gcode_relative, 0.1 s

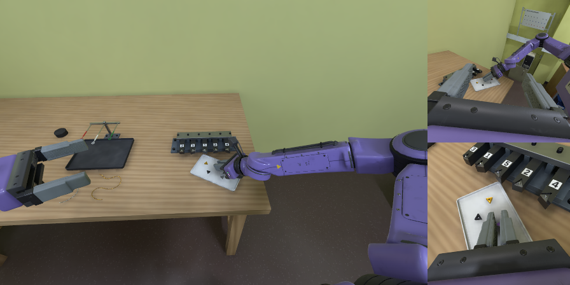R 559 -143 24, 63 43 -65, 57 -82 0, 12. L 420 191 311, 27 -96 -7, -96 -27 3, 94. Camera 129 -19 598, 69 -16 -70, -23 -97 0

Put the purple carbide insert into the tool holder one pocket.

T1 G91 G1 X1.4 Y1.2 Z8.2 A0.0 B0.0 C0.2 S0.2
